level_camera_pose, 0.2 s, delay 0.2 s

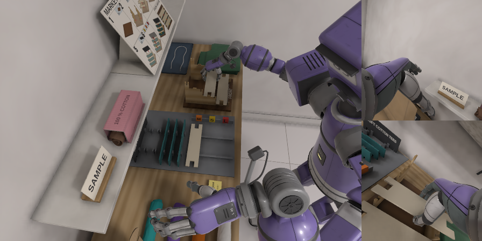R 125 909 1038, -1 100 5, -99 -2 17, 53, tips 15 13 124, 24 81 126, 6 81 125, -11 43 55. L -40 508 197, -73 55 41, 63 31 71, 96, tips 15 12 123, 21 -106 124, 4 -106 125, -13 -107 122. Base. Camera 1026, -4 77 63, 100 5 0
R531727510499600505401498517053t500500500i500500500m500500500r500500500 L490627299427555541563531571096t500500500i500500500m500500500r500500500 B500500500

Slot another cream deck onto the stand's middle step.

R530729509500600505402499518038t501518498i499491499m500491498
